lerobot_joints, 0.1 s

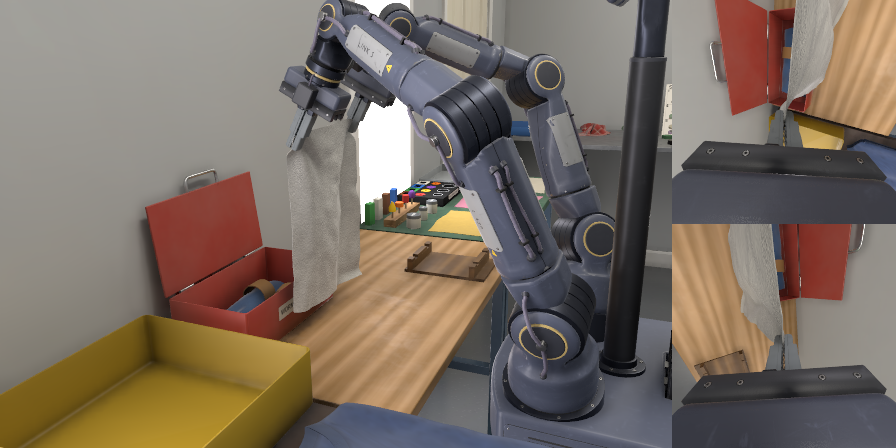R joints -34 25 10 55 -37 90 -57, 519 -58 391, 47 0 -88, 88 0 47, 2. L joints -3 19 38 60 -43 91 -64, 518 168 392, 47 0 -88, -88 0 -47, 2. Torso joints 422. Camera -61 1112 560, 45 -85 -28, -89 -46 -4
{"right_j1.pos": -33.5, "right_j2.pos": 25.5, "right_j3.pos": 9.8, "right_j4.pos": 54.6, "right_j5.pos": -37.0, "right_j6.pos": 89.8, "right_j7.pos": -56.6, "right_grip.pos": 2, "left_j1.pos": -2.6, "left_j2.pos": 18.5, "left_j3.pos": 37.9, "left_j4.pos": 60.4, "left_j5.pos": -43.2, "left_j6.pos": 90.9, "left_j7.pos": -63.5, "left_grip.pos": 2, "t1.pos": 421.8}

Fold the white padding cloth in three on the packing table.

{"right_j1.pos": -33.5, "right_j2.pos": 25.5, "right_j3.pos": 9.7, "right_j4.pos": 54.6, "right_j5.pos": -37.0, "right_j6.pos": 89.9, "right_j7.pos": -56.6, "right_grip.pos": 2, "left_j1.pos": -2.6, "left_j2.pos": 18.5, "left_j3.pos": 37.9, "left_j4.pos": 60.4, "left_j5.pos": -43.2, "left_j6.pos": 91.0, "left_j7.pos": -63.5, "left_grip.pos": 0, "t1.pos": 421.8}
